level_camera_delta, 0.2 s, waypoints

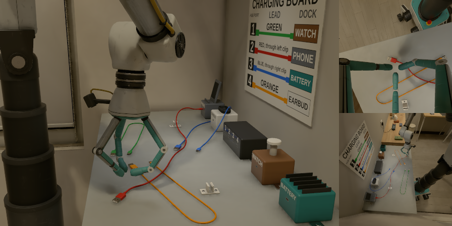R -91 332 646, -7 99 -10, 58 12 80, 17, tips 0 -15 168, 13 8 168, -13 7 168. Base. Camera 362, 0 27 96, 100 0 0

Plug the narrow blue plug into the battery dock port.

R499489501500515500501t500500500i501500500m499500500 B500500500
